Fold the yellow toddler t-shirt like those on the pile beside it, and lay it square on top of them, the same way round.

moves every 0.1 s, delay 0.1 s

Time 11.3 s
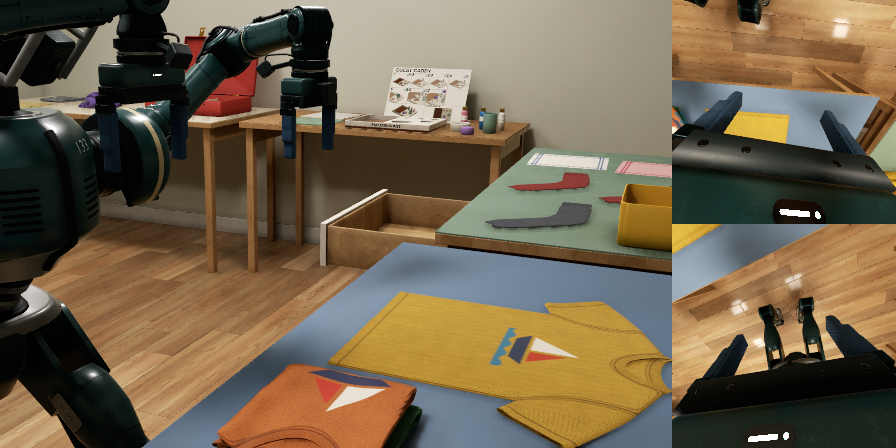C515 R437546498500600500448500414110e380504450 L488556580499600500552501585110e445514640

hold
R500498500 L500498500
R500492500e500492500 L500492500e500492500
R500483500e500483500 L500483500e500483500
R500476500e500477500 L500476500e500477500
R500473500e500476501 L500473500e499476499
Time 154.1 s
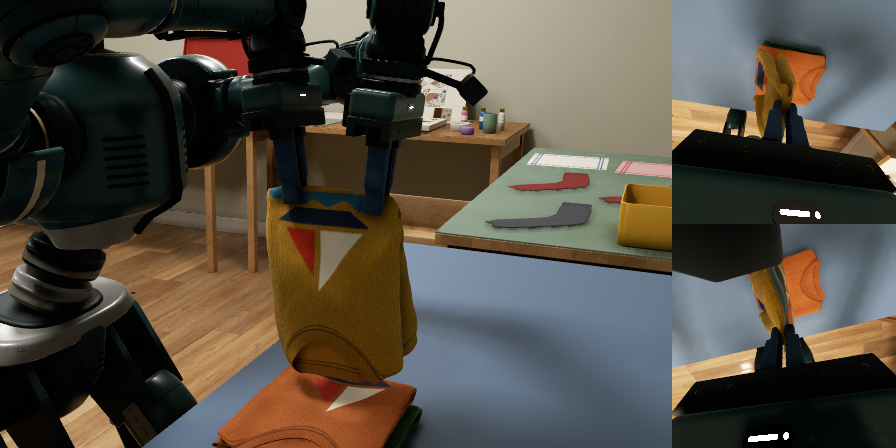C515 R488549459514598486460492409006e441497404 L510550449490599497461493408008e509517523

B499476500
B500479500
B500482500
B500485500
B500487500
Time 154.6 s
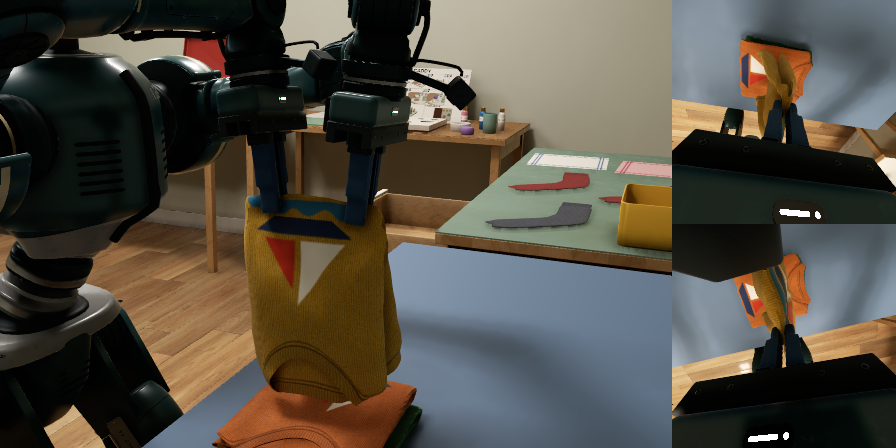C515 R483549449514598486460492409006e436497393 L506550439490599497461493408008e504517512

B500489500
B500492500
B500495500
hold
hold
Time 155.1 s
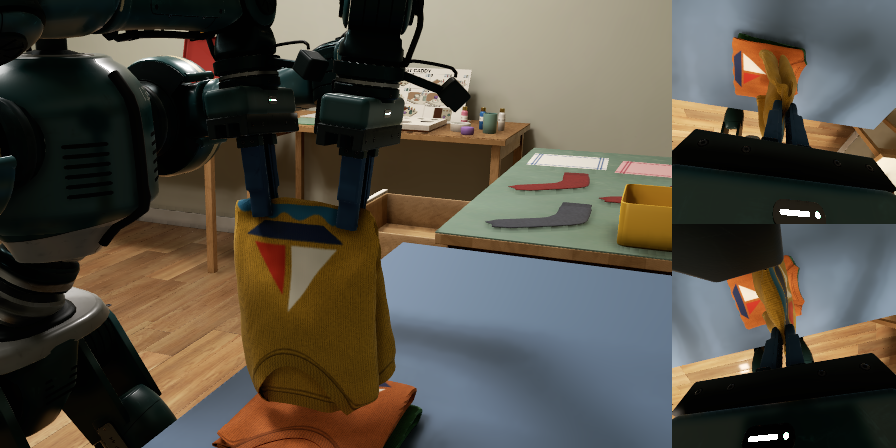C515 R482549444514598486460492409006e434497388 L504550434490599497461493408008e502517507

hold
R499500497499500500500 L499500496499500501500
R497500493498500501500 L498500492498500501500
R496500489497500501500 L496500490497500501500
R496500488496501501500 L496500489496500501500
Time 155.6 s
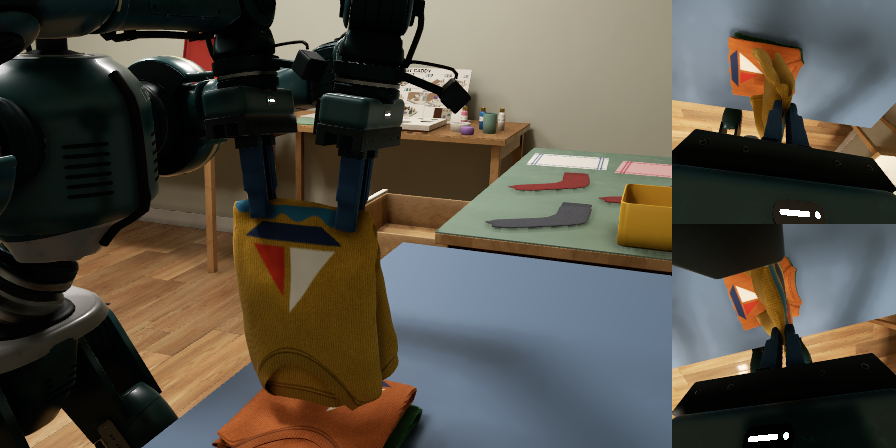C515 R481549443513598484460490409006e434497388 L503550433489599495461491408008e502518506

R496500488496501501500 L496500488496500502500
R496500488496500502500 L496500487496500502500
R495500487496500502500 L496501486496500502500
R495500487495501502500 L496501486495500502500
R495500487495501502500 L495501487495500502500
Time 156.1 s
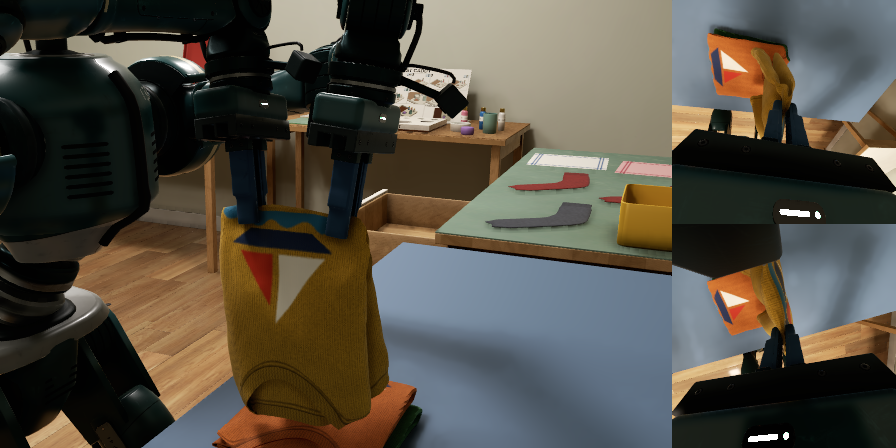C515 R479549436510597477460483410006e432497386 L501550426485598488461483409008e500519503

R496500487495500502500 L495500488495500502500
R496500487495500502500 L495501488495499503500
R496501489495501502500 L496501488494499503500
R495503490494501502500 L496503489494500502500
R495505490494500502500e499497501 L496505490494500502500
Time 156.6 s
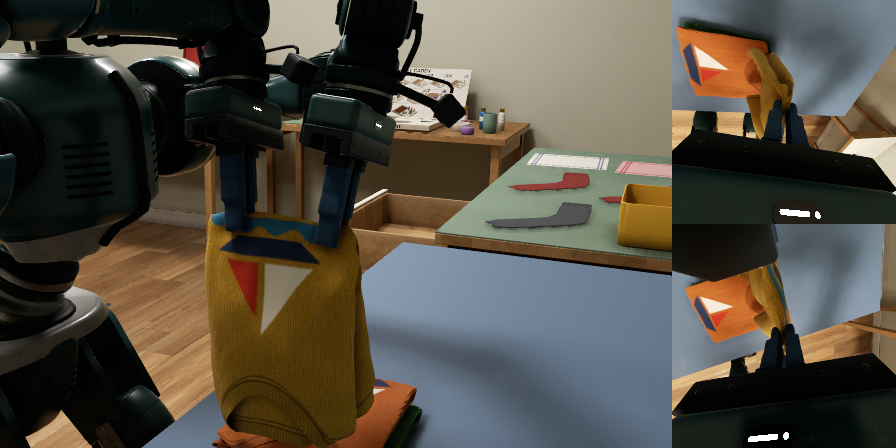C515 R476550429506595468459473413006e430497385 L499551419481596479463473411008e499521501

R496508491494500502500e499495503 L496508491494500503500
R497510492495501502500e499494504 L497510492494500503500
R497511493495501502500e500495504 L498511493495499502500
R497510494495500502500e501495504 L497510494496499502500
R497509495496500502500e502498503 L497510495496500502500
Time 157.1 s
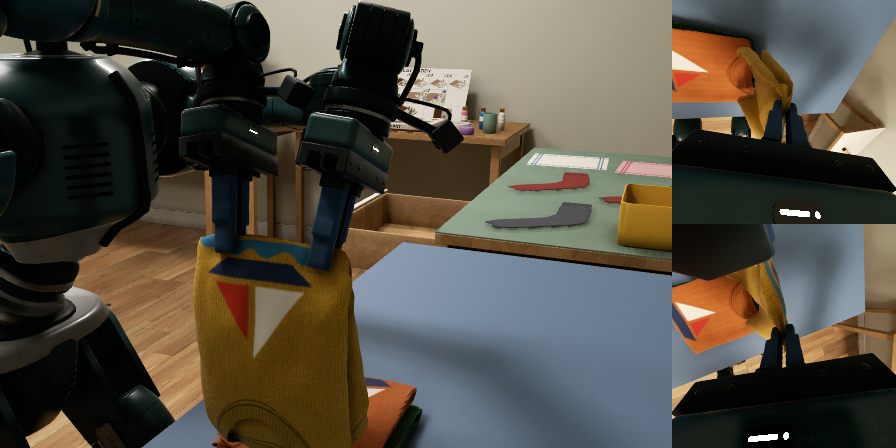C515 R474555425503591459460463416006e430495386 L497556415478593469465463414007e501526502

R498508496497500501500e503500502 L498508496496500501500
R499505498498500501500
L500501499
hold
hold
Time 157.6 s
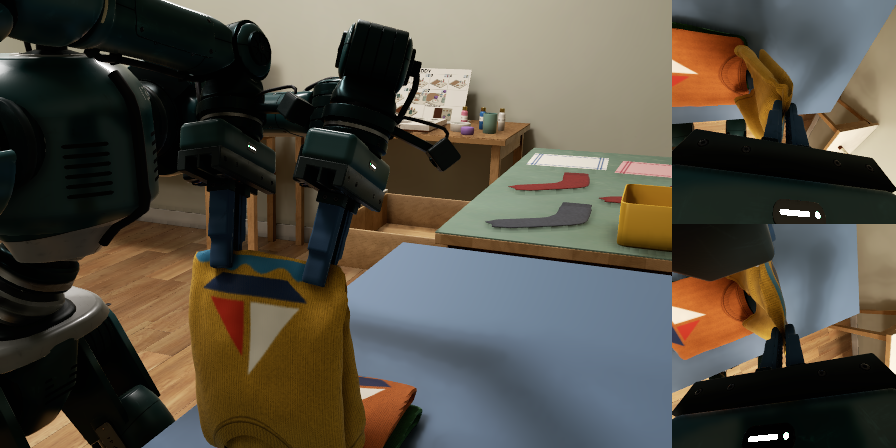C515 R474557424501589455460459418006e431495387 L496558413476591466465459415007e502529503

hold
hold
L500500500
hold
hold
